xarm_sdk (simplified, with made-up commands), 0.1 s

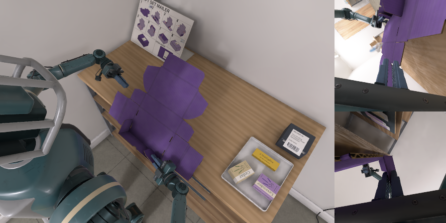R 338 -94 836, 17 97 -17, -73 1 -68, 7. L 488 239 983, -4 -95 -31, 71 19 -68, 10. Base. Camera 126 -406 1811, 39 38 -84, 68 -74 -2
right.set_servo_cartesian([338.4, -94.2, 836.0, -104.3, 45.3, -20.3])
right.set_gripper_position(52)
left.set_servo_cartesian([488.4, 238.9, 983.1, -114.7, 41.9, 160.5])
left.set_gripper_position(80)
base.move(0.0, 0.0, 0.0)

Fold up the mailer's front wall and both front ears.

right.set_servo_cartesian([340.7, -94.8, 834.2, -105.2, 45.6, -21.5])
right.set_gripper_position(0)
left.set_servo_cartesian([498.6, 237.4, 966.7, -113.9, 41.5, 161.3])
base.move(0.0, 0.1, 0.0)
